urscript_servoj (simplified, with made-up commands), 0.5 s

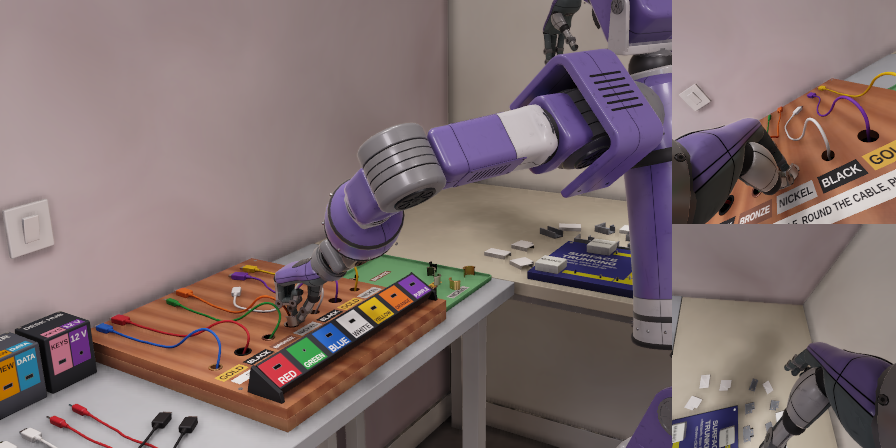R joints 134 27 -93 16 -92 106 -171, 562 -368 437, -44 18 -88, 83 -29 -47, 96, tips 15 -12 123, 21 106 124, 4 106 125, -13 107 122. L joints 65 92 -84 113 8 -37 102, 420 466 64, 22 2 -97, -88 -42 -21, 0, tips 15 -40 124, 16 -54 125, 7 -44 66, -10 -41 59. Torso joints 489. Base. Camera -763 1141 645, 80 -52 -29, -55 -83 -5
right: servoj([2.3456, 0.4638, -1.6273, 0.2833, -1.6082, 1.8522, -2.9901])
right: rq_move(0)
right: set_thumb([0.015, -0.012, 0.123])
right: set_index([0.021, 0.106, 0.124])
right: set_middle([0.004, 0.106, 0.125])
right: set_ring([-0.013, 0.107, 0.122])
left: servoj([1.1388, 1.6114, -1.4745, 1.9691, 0.1463, -0.6373, 1.7786])
left: rq_move(255)
left: set_thumb([0.015, -0.040, 0.124])
left: set_index([0.016, -0.054, 0.125])
left: set_middle([0.007, -0.044, 0.066])
left: set_ring([-0.010, -0.041, 0.059])
set_torso([0.489])
set_base([0.000, 0.000, 0.0000])

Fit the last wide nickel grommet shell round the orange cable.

right: servoj([2.3459, 0.4651, -1.6270, 0.2866, -1.6079, 1.8526, -2.9881])
left: servoj([1.1360, 1.5942, -1.4745, 1.9744, 0.1359, -0.6918, 1.7905])
left: set_thumb([0.016, -0.046, 0.122])
left: set_index([0.017, -0.048, 0.123])
set_base([0.000, 0.000, -0.0001])
